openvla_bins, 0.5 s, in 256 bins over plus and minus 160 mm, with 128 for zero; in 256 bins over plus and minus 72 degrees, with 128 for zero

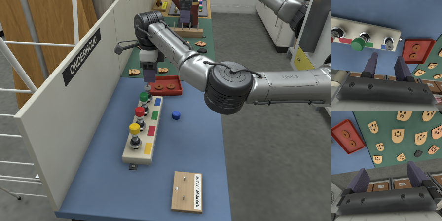R 81 -395 1116, -1 79 61, 11 -60 79, 94. L -51 -122 917, -1 79 61, 10 -61 79, 44. Camera 608, 1 -79 -61

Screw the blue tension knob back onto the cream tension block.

128 128 128 128 128 128 255 185 193 136 128 128 128 120
